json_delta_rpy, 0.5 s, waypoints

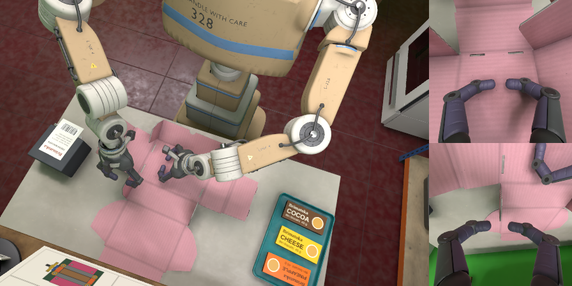R 555 -105 86, 33 9 -94, -2 100 9, 27, tips 0 -24 129, 0 20 130. L 438 -47 2, 0 -65 -76, -100 1 -1, 16, tips 0 16 126, 0 -16 127. Base. Camera 630 156 854, -35 -9 -93, -39 92 6

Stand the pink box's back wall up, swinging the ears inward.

{"right": {"position": {"x": 12.2, "y": 7.5, "z": -55.1}, "rotation": {"roll": -1.1, "pitch": -0.4, "yaw": -0.5}, "grip": 0.11, "thumb": {"thumb_x": 0.0, "thumb_y": 7.2, "thumb_z": 1.1}, "index": {"index_x": 0.0, "index_y": -6.9, "index_z": 1.2}}, "left": {"position": {"x": -2.2, "y": 2.9, "z": -10.3}, "rotation": {"roll": 0.5, "pitch": 0.1, "yaw": -0.2}, "grip": 0.17, "thumb": {"thumb_x": 0.0, "thumb_y": 2.8, "thumb_z": 3.2}, "index": {"index_x": 0.0, "index_y": -2.0, "index_z": 3.3}}, "base": {"forward": -0.1, "left": 0.0, "turn_left": 0.0}}
